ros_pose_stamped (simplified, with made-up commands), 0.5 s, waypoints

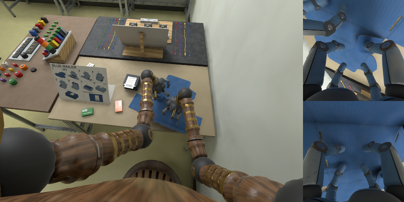R 594 -55 28, 3 22 -98, 84 53 14, 73, tips 0 -46 178, 47 0 179, 0 46 179, -45 -2 178. L 746 17 68, 25 -40 -88, -68 57 -46, 79, tips 0 52 181, 47 0 179, 0 -47 179, -47 0 179. Base. Camera 99 10 1020, 49 8 -87, 16 -99 0
right_pose: {position: {x: 0.5939, y: -0.0554, z: 0.0276}, orientation: {x: -0.475, y: -0.873, z: -0.103, w: 0.038}}
right_gripper: {position: 0.0731}
right_thumb: {thumb_x: 0.0000, thumb_y: -0.0463, thumb_z: 0.1782}
right_index: {index_x: 0.0469, index_y: -0.0003, index_z: 0.1786}
right_middle: {middle_x: -0.0004, middle_y: 0.0463, middle_z: 0.1786}
right_ring: {ring_x: -0.0445, ring_y: -0.0024, ring_z: 0.1778}
left_pose: {position: {x: 0.7460, y: 0.0171, z: 0.0679}, orientation: {x: -0.396, y: 0.885, z: -0.243, w: 0.034}}
left_gripper: {position: 0.0790}
left_thumb: {thumb_x: 0.0000, thumb_y: 0.0521, thumb_z: 0.1810}
left_index: {index_x: 0.0469, index_y: -0.0003, index_z: 0.1785}
left_middle: {middle_x: 0.0000, middle_y: -0.0465, middle_z: 0.1791}
left_ring: {ring_x: -0.0471, ring_y: 0.0000, ring_z: 0.1787}
base: {forward: 0.0000, left: 0.0000, turn_left: 0.000}

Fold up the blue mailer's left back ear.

right_pose: {position: {x: 0.5907, y: -0.0528, z: 0.0102}, orientation: {x: -0.471, y: -0.872, z: -0.125, w: 0.035}}
right_gripper: {position: 0.0850}
right_thumb: {thumb_x: 0.0000, thumb_y: -0.0572, thumb_z: 0.1831}
right_index: {index_x: 0.0472, index_y: -0.0003, index_z: 0.1787}
right_middle: {middle_x: -0.0004, middle_y: 0.0467, middle_z: 0.1787}
right_ring: {ring_x: -0.0558, ring_y: 0.0015, ring_z: 0.1810}
left_pose: {position: {x: 0.7418, y: 0.0036, z: 0.0498}, orientation: {x: -0.393, y: 0.882, z: -0.258, w: 0.028}}
left_gripper: {position: 0.0778}
left_thumb: {thumb_x: 0.0000, thumb_y: 0.0511, thumb_z: 0.1801}
left_index: {index_x: 0.0472, index_y: -0.0003, index_z: 0.1790}
left_middle: {middle_x: 0.0000, middle_y: -0.0468, middle_z: 0.1792}
left_ring: {ring_x: -0.0475, ring_y: 0.0000, ring_z: 0.1793}
base: {forward: 0.0001, left: 0.0001, turn_left: 0.000}
